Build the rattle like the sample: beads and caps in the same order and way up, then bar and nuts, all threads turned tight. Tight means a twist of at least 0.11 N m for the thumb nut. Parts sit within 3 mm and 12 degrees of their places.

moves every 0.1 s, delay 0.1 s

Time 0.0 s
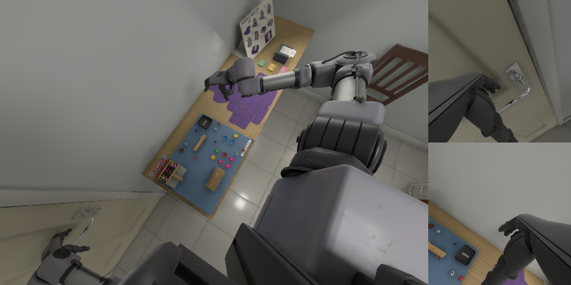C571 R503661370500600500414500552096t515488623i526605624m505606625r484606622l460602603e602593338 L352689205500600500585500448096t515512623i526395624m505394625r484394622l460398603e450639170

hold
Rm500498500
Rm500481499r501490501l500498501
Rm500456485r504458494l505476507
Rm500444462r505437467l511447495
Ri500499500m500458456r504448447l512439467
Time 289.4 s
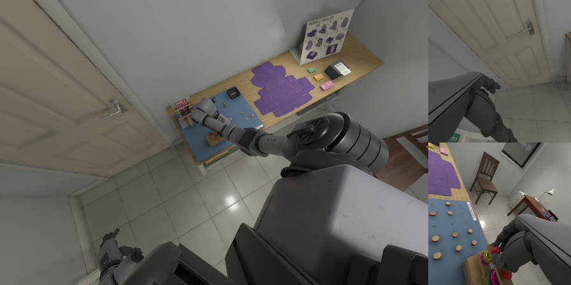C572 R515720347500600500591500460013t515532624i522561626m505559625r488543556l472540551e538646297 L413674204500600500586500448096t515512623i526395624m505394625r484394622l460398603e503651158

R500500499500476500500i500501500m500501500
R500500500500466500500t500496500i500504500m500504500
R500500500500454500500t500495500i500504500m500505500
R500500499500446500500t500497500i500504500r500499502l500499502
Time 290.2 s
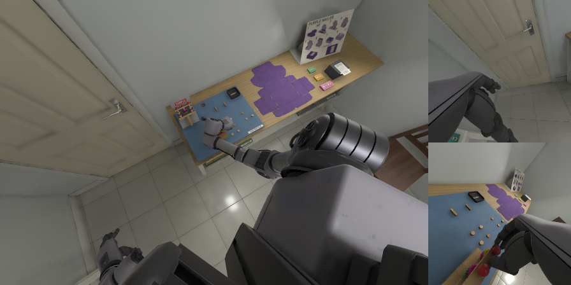C572 R515720347501600499566500575023t515528624i522567626m505565625r488542561l473539555e554652276 L413674204500600500586500448096t515512623i526395624m505394625r484394622l460398603e503651158

R500499500500441501500r500498504l500499504
R500500500501442501500r500499503
R500500500500442501500
R500500500500443502500
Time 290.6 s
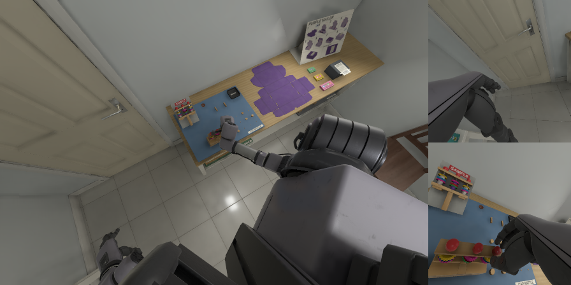C572 R515720347502600500485501599024t515528624i522567626m505566626r489540565l473538559e575650271 L413674204500600500586500448096t515512623i526395624m505394625r484394622l460398603e502651158

R501500500500447502500
R501500500500450501500
R500499501499452501500
R500499501499452501500
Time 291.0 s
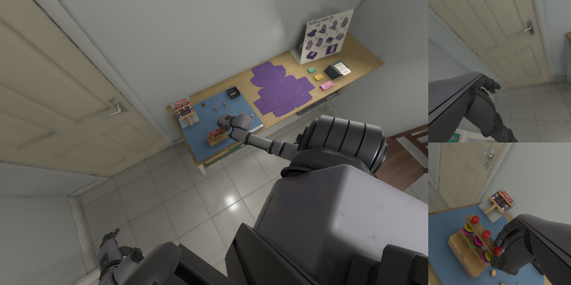C572 R515720346501600501420501560024t515528624i522567626m505566626r489540566l473538559e590644281 L413674204500600500586500448096t515512623i526395624m505394625r484394622l460398603e502651158

R500500500499454501500
R500501499498458501500i500497499
R501501496497464500500i500495499
R502501493497473500500i499493499
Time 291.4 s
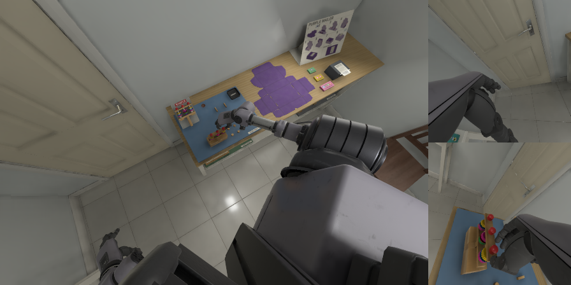C572 R514720349500600502400500500027t515528624i523572626m505566626r489540566l473538559e593637298 L413674204500600500586500448096t515512623i526395624m505394625r484394622l460398603e503651158

R502501491497481500500i499491498
R503501493498488500500
R501500500499494500500
Ri500502500m500499499
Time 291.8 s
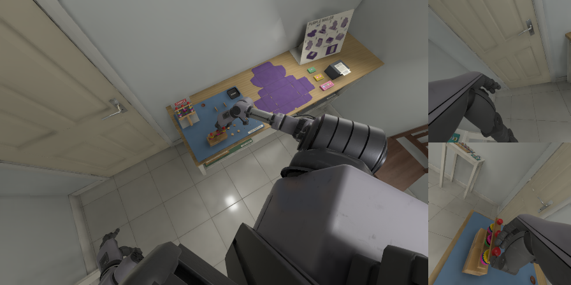C572 R515720347500600501403500475023t515528624i522564625m505567626r489540566l473538559e590636305 L413674204500600500586500448096t515512623i526395624m505394625r484394622l460398603e503651158

Ri500503501
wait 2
Rt500502500i500498500m500497499
R501500499t500505500i500495500m500494500
R501500499499501500500i499495500
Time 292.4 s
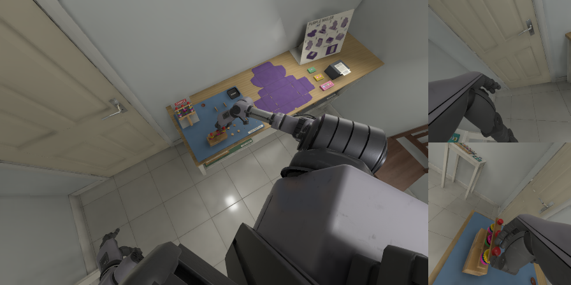C572 R515720347500600501403500474022t515529624i522565625m505566625r489540566l473538559e590636305 L413674204500600500586500448096t515512623i526395624m505394625r484394622l460398603e503651158

R501500500499502500500t500504500i499495500m500495500
R500500501499506500500t500507498i500496499m500497499
R500500500500511500500t502521492i499489496m500490495r500500498l500500498
R500501500500518499500t503524490i499488495m500488494r500500497
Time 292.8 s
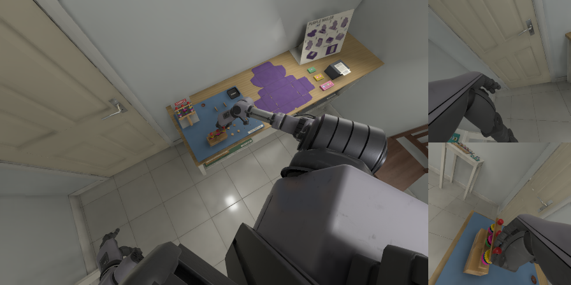C572 R515720347500600500402500478013t515533624i522560625m505561625r489540566l473538559e590635305 L413674204500600500586500448096t515512623i526395624m505394625r484394622l460398603e503651158

R500500500500525500500t502516494i499492497m500491496l500500497
R500500500500533500500t502518494i499491497m500490496r500500497
R500500499501537500500r500500497l500500498
R499499499501539500500l500500498
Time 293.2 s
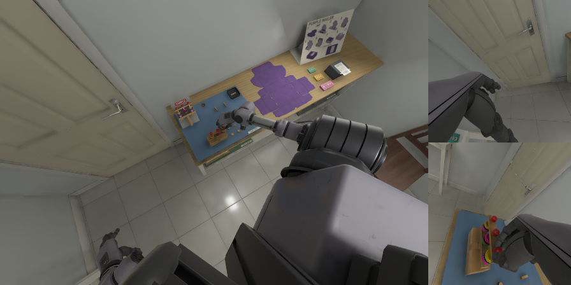C572 R515720347500600499401501514009t515535623i522559625m505561625r489540563l473538556e594637297 L413674204500600500586500448096t515512623i526395624m505394625r484394622l460398603e503651158

R499500500501540500500t502516494i499492497r500500497l500500498
R499500501501540500500t502514495i499493497m500491496l500500498
R499500500501541500500t502512496i499493498m500492497r500501497l500501498
R500500500501540499500t502511496i500494498l500501498
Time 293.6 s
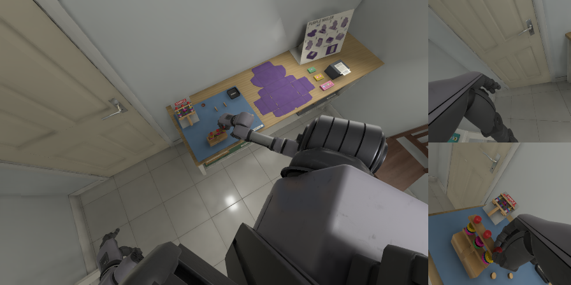C572 R515720347500600499425500566010t515536624i522559625m505561625r489541559l473538554e591643282 L413674204500600500586500448096t515512623i526395624m505394625r484394622l460398603e503651158

R500500501501540499500r500501498l500501498
R500500501500540500500m500493497r500501499
R500499501500540500500i500495498r500501499l500501499
R500500501500539499500
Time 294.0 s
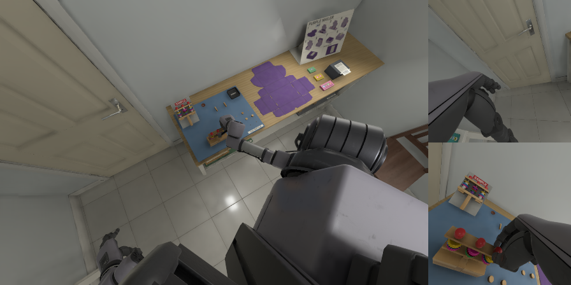C572 R515720347499600499482501598010t515535624i522559625m505561625r488542556l473539552e578649271 L413674204500600500586500448096t515512623i526395624m505394625r484394622l460398603e503651158

R500500501501540499500
R501499500501540499500t503514495i500494498m500492496l500501499
R501499500500539499500t504515495r500501500
R501500501499540499500m500491496
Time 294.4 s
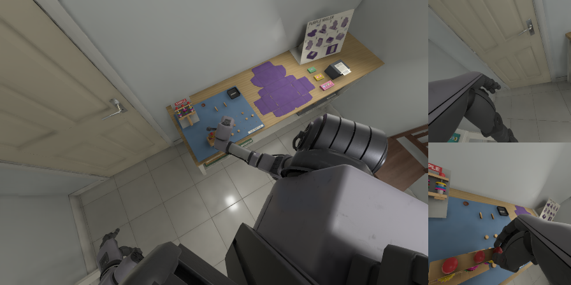C572 R515720347500600500533500594010t514535624i521559624m505561625r488542556l472540551e567652271 L413674204500600500586500448096t515512623i526395624m505394625r484394622l460398603e503651158

R501500500500539500500t505516495
R502500500500539499500
R502500500499540499500
R502500500499540499500
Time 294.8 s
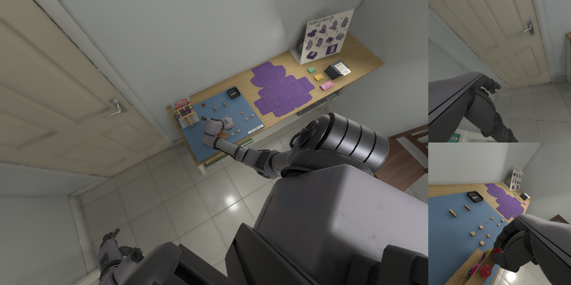C572 R514720347500600500584500554010t513534624i521558624m505561625r488543556l472540550e549652280 L413674204500600500586500448096t515512623i526395624m505394625r484394622l460398603e503651158

R502500499500540499500
R502500499500540500500t508515495m500493497
R502500499499538500500
R502500499499534500500t508515495i500497499m500494497
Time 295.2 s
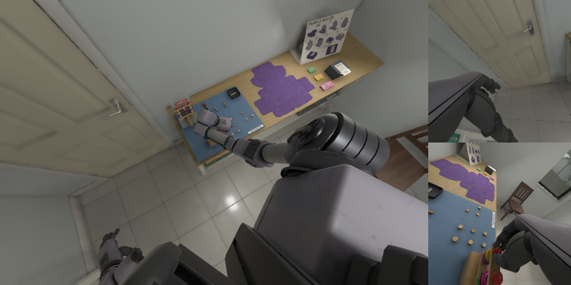C572 R515720348500600501600500505010t512534624i521558624m505560625r488543556l472540550e542649288 L413674204500600500586500448096t515512623i526395624m505394625r484394622l460398603e503651158

R501500500499528500500t508515495
R501500499499520500500
R501500498499514500500t503515495m500493497
R500501498500508500500t502516494i500497499m500492496
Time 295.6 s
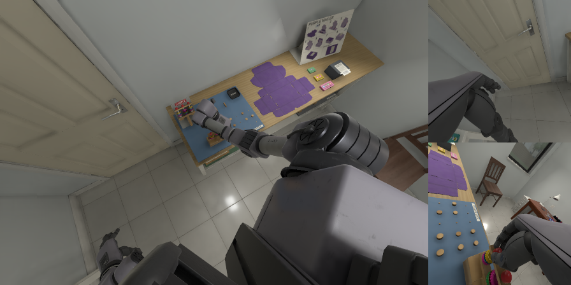C572 R515720348500600500593500464009t517535624i521557624m505560625r488543556l472540550e538646296 L413674204500600500586500448096t515512623i526395624m505394625r484394622l460398603e503651158

Rt501517494i500496499m500491496
hold
hold
Rt501508497i500498499m500495498
R500501498500498500500t501500500i500501500m500499500
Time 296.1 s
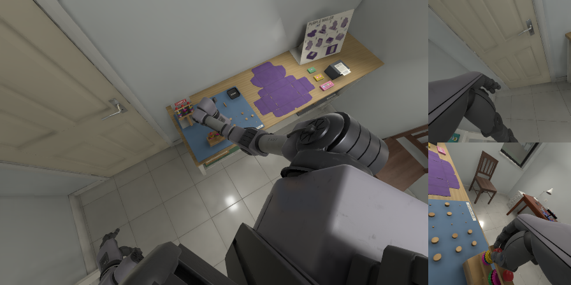C572 R515720348500600500590500457008t517535624i521557624m505560624r488543556l472540550e538646298 L413674204500600500586500448096t515512623i526395624m505394625r484394622l460398603e503651158

R500501498500494500500t500499500m500501500
R499501498499488501500i500501500
R499500498500479501500t500500499i500501500m500502500
R499499499500469501500i500502500
